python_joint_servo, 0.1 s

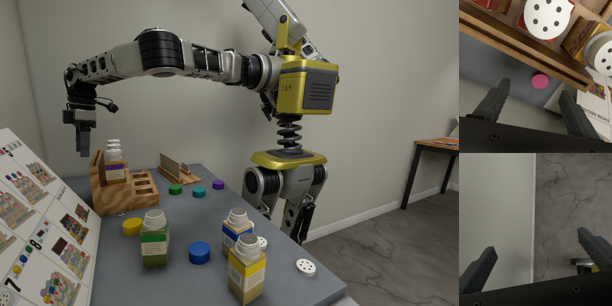R joints 142 -7 -132 135 -60 67 0, 254 -164 252, 12 -64 -76, -98 -19 0, 110. L joints 92 123 -100 90 83 -79 -108, 122 679 181, -3 11 -99, -97 -26 0, 66. Torso joints 487. Base. Camera -609 572 344, 86 -45 -25, -46 -89 4
right.servo_j([2.483, -0.128, -2.302, 2.350, -1.047, 1.167, 0.004])
right.gripper.move(0.110)
left.servo_j([1.600, 2.154, -1.749, 1.563, 1.447, -1.384, -1.878])
left.gripper.move(0.066)
torso.move(0.487)
base.move(0.000, 0.000, 0.000)

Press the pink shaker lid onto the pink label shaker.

left.servo_j([1.629, 2.136, -1.873, 1.410, 1.459, -1.256, -1.996])
